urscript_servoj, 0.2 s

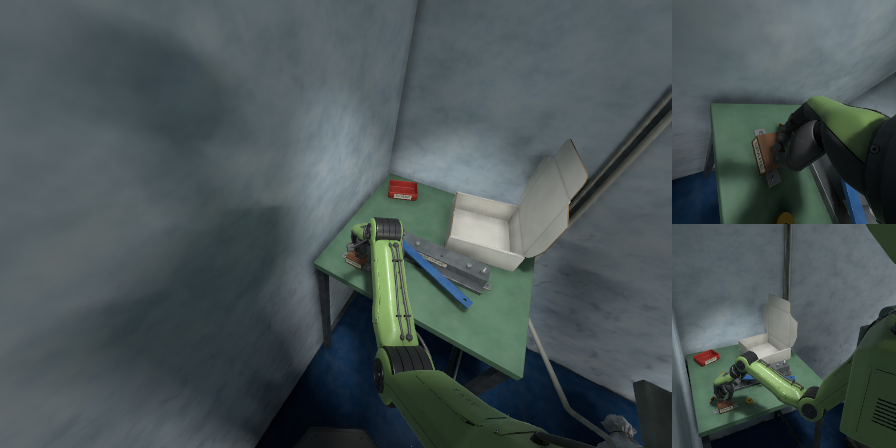R joints 28 -9 83 -74 -13, 626 -64 56, 0 0 -100, 97 26 0, 18, tips 15 31 124, 21 63 125, 4 63 125, -12 64 122. Torso joints 739. Base. Head 1 45. Camera 131 1 676, 70 1 -71, 2 -100 0
servoj([0.4860, -0.1582, 1.4412, -1.2992, -0.2346])
rq_move(208)
set_thumb([0.015, 0.031, 0.124])
set_index([0.021, 0.063, 0.125])
set_middle([0.004, 0.063, 0.125])
set_ring([-0.012, 0.064, 0.122])
set_torso([0.739])
set_base([0.000, 0.000, 0.0000])
set_head([0.0161, 0.7899])

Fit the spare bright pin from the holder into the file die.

servoj([0.4790, -0.1630, 1.4162, -1.2720, -0.2443])
rq_move(229)
set_thumb([0.015, 0.034, 0.124])
set_index([0.021, 0.058, 0.125])
set_middle([0.004, 0.058, 0.125])
set_ring([-0.012, 0.059, 0.122])
set_base([0.000, 0.000, -0.0001])
